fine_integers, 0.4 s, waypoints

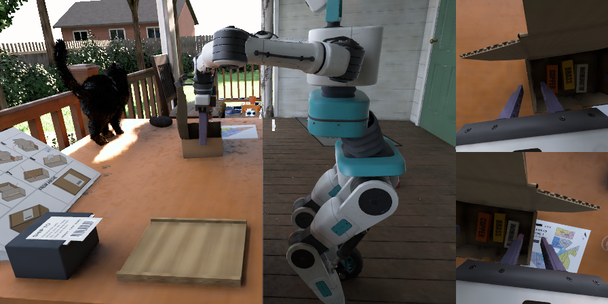R 566 -76 70, 6 2 -100, 28 -96 0, 47. L 500 140 70, 6 2 -100, 29 -96 0, 47. Base. Camera 127 1146 413, 25 -90 -35, -97 -25 -5
56552,-7600,7026,-30964,-4458,-1023,4683,50047,14023,6975,-30982,-4510,-1046,4743,0,0,0

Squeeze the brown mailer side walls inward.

56545,-7605,5626,-30935,-4424,-1119,4683,50046,14022,5575,-30976,-4505,-1053,4743,-16,5,3
